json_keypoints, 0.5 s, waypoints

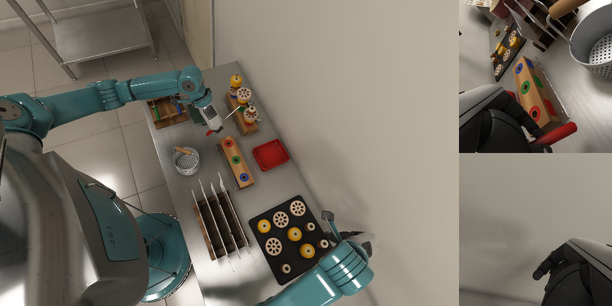R 625 -340 196, 14 23 -96, 86 -52 0, 37, tips 15 11 124, 15 82 125, 6 44 74. L 541 179 81, 26 15 -96, -6 99 14, 2, tips 15 -34 124, 16 -58 126, 7 -45 62. Base. Camera 317 -204 822, 26 32 -91, 84 -53 5
{"right": {"points": [607.7, -368.0, 311.5, 600.5, -325.2, 196.2, 649.0, -354.4, 196.2], "thumb": [15.3, 11.3, 124.3], "index": [15.4, 82.0, 125.1], "middle": [5.9, 43.7, 74.1]}, "left": {"points": [509.9, 161.7, 195.3, 540.0, 190.3, 82.2, 541.4, 168.2, 79.1], "thumb": [15.0, -34.1, 124.4], "index": [15.8, -57.9, 125.6], "middle": [6.7, -45.0, 62.4]}, "base": [0.0, 0.0, 0.000]}

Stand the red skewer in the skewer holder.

{"right": {"points": [607.7, -367.9, 311.6, 600.7, -325.3, 196.2, 648.8, -354.3, 196.2], "thumb": [15.3, 11.1, 124.3], "index": [15.4, 82.2, 125.1], "middle": [5.8, 43.7, 74.3]}, "left": {"points": [471.9, 153.9, 196.6, 558.4, 153.3, 112.9, 555.7, 133.5, 112.6], "thumb": [16.1, -43.1, 121.8], "index": [17.0, -47.9, 122.4], "middle": [6.7, -45.0, 62.3]}, "base": [-0.2, 0.2, 0.000]}
